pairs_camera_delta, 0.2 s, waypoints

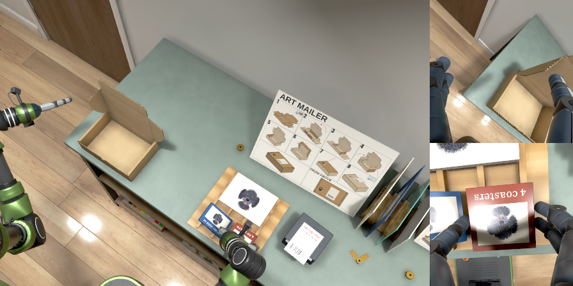R 82 322 1372, 21 13 97, 82 52 -25, 85, tips 0 -51 145, 12 51 147, -12 51 146. L -553 -128 1389, 31 -31 90, 92 -16 -37, 126, tips 0 75 145, 12 -74 146, -12 -74 146. Base. Camera 2207, 0 -44 -90

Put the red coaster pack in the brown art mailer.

R: position x=+0 y=+0 z=-1 rotation rx=-0.1 ry=+0.4 rz=-0.2 grip=-18 thumb thumb_x=+0 thumb_y=+6 thumb_z=+0 index index_x=+0 index_y=-5 index_z=+0 middle middle_x=+0 middle_y=-6 middle_z=+0 | L: position x=+0 y=+0 z=+0 thumb thumb_x=+0 thumb_y=-1 thumb_z=+0 index index_x=+0 index_y=+0 index_z=+0 middle middle_x=+0 middle_y=+1 middle_z=+0 | base forward=+0 left=+0 turn_left=+0.0
